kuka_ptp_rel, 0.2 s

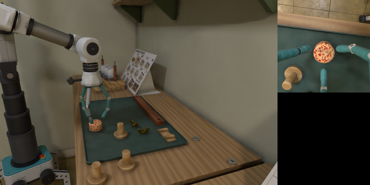R joints 73 114 -95 111 89 -68 -50, 227 -691 65, 0 0 -100, 68 73 0, 63, tips 0 -38 199, 33 19 199, -33 19 200. Torso joints 431. Base. Camera -89 -1382 426, 60 74 -32, 78 -63 1

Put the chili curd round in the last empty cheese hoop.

PTP_REL {A1 -0.32, A2 -0.49, A3 -0.96, A4 -0.31, A5 -0.35, A6 1.23, A7 0.22}
GRIP(63.5)
